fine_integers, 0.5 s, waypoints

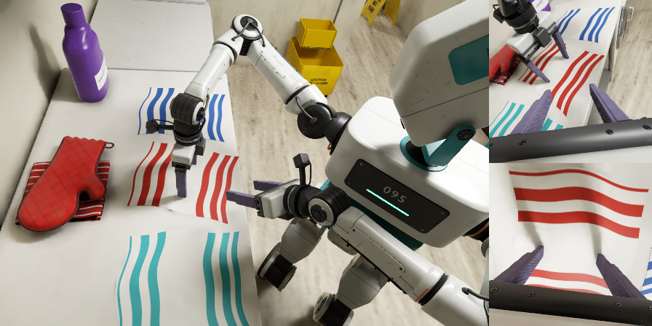R 295 -469 13, 0 0 -100, -86 -50 0, 109. L 278 -286 110, -9 -75 -66, -94 29 -20, 78. Camera 685 -77 765, -56 -31 -77, -61 78 13
29519,-46948,1339,27208,-15661,81,10928,27826,-28567,10958,13680,-20336,8411,7800

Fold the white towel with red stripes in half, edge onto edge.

29384,-47065,1037,26122,-17406,59,10939,25194,-36828,7378,16658,-14657,10176,6038
